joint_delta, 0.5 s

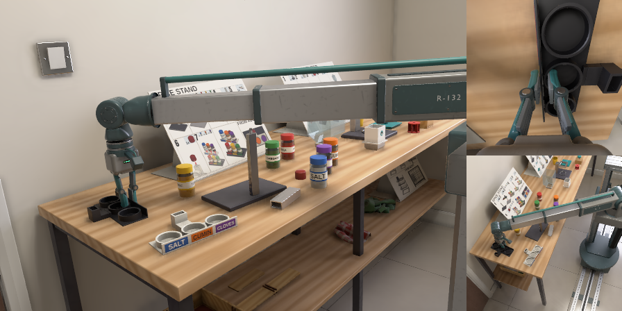R joints 55 90 236 217 0 -90 43, 570 -750 21, 0 0 -100, 99 -14 0, 10. Torso joints 623. Base. Camera 1072 121 391, -69 -67 -27, -68 73 -7

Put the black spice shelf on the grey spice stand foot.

R503520496496500480464490 B500500500
